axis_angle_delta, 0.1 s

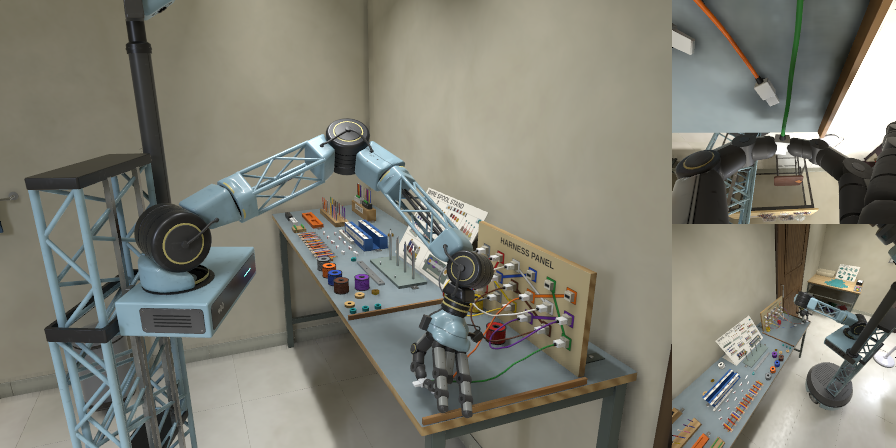R 618 -28 48, -36 -22 -90, 40 -91 6, 11, tips 0 -21 157, 30 126 156, 0 14 160, -30 126 156. Base. Camera 555 -997 719, -12 95 -29, 99 11 -4

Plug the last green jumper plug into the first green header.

position: 0.3 0.2 0.9; rotation: -0.01 0.01 1.00 1.0; gripper: 0.0; thumb: 0.0 1.1 -0.5; index: 0.0 0.0 0.0; middle: 0.0 -1.9 -1.1; ring: 0.0 0.0 0.0
base: 0.0 0.0 0.0
